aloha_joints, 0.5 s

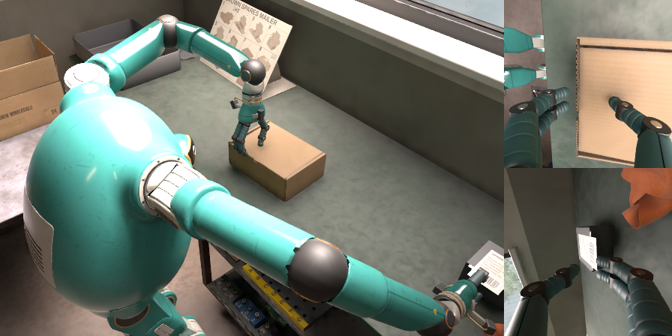R joints 36 105 -70 80 61 28 -135, 496 -662 119, 91 5 -40, -40 -1 -91, 24, tips 0 -21 146, 12 20 147, -12 20 146. L joints 101 47 -83 102 -78 76 80, 427 48 108, -10 -10 -99, 99 10 -11, 57, tips 0 39 146, 12 -35 147, -12 -35 147. Torso joints 464. Base. Camera -275 -849 982, 47 60 -64, 79 -62 0
[1.770, 0.824, -1.451, 1.779, -1.369, 1.331, 1.395, 0.45, 0.000, 0.039, 0.146, 0.012, -0.035, 0.147, -0.012, -0.035, 0.147, 0.625, 1.835, -1.224, 1.397, 1.067, 0.496, -2.353, 0.19, 0.000, -0.021, 0.146, 0.012, 0.020, 0.147, -0.012, 0.020, 0.146, 0.464, 0.000, 0.000, 0.000]

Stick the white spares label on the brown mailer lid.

[1.792, 0.821, -1.402, 1.680, -1.327, 1.444, 0.964, 0.24, 0.000, 0.024, 0.145, 0.012, -0.022, 0.146, -0.012, -0.022, 0.146, 0.552, 1.554, -1.167, 1.154, 1.302, 0.759, -2.645, 0.19, 0.000, -0.021, 0.146, 0.012, 0.020, 0.147, -0.012, 0.020, 0.147, 0.463, 0.000, 0.000, 0.000]
